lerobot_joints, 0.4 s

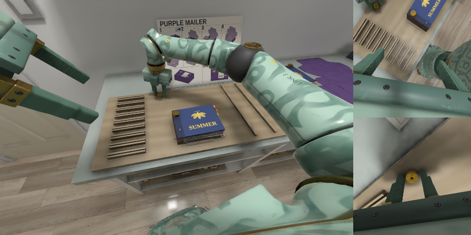R joints 105 17 -91 63 -123 107 49, 641 -110 35, 0 2 -100, -59 -80 -1, 33. L joints 139 44 -89 119 149 -84 23, 415 68 266, 8 -46 -88, -99 -17 0, 110. Torso joints 196. Base. Head -21 51. Camera 203 -27 402, 58 -22 -78, -36 -93 0
{"right_j1.pos": 104.7, "right_j2.pos": 16.5, "right_j3.pos": -91.0, "right_j4.pos": 63.0, "right_j5.pos": -123.1, "right_j6.pos": 106.7, "right_j7.pos": 49.0, "right_grip.pos": 30, "left_j1.pos": 139.1, "left_j2.pos": 43.5, "left_j3.pos": -88.7, "left_j4.pos": 119.1, "left_j5.pos": 148.8, "left_j6.pos": -84.3, "left_j7.pos": 22.7, "left_grip.pos": 100, "t1.pos": 195.8, "forward.pos": 0.0, "left.pos": 0.0, "turn_left.pos": 0.0, "pan.pos": -21.0, "tilt.pos": 51.2}

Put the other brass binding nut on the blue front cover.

{"right_j1.pos": 104.4, "right_j2.pos": 16.4, "right_j3.pos": -91.0, "right_j4.pos": 62.8, "right_j5.pos": -123.2, "right_j6.pos": 106.3, "right_j7.pos": 49.1, "right_grip.pos": 30, "left_j1.pos": 139.0, "left_j2.pos": 43.5, "left_j3.pos": -88.7, "left_j4.pos": 119.1, "left_j5.pos": 148.8, "left_j6.pos": -84.3, "left_j7.pos": 22.7, "left_grip.pos": 100, "t1.pos": 195.8, "forward.pos": 0.0, "left.pos": 0.0, "turn_left.pos": 0.0, "pan.pos": -20.9, "tilt.pos": 51.2}
